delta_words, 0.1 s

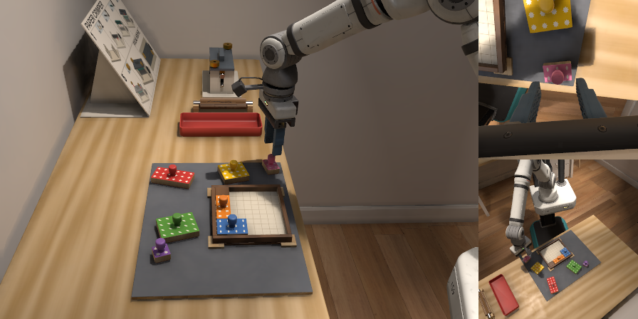R 99 558 907, 0 100 0, -28 0 96, 44. Camera 639, 2 55 83, 100 -4 0

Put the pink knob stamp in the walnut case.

R left 1 down 5
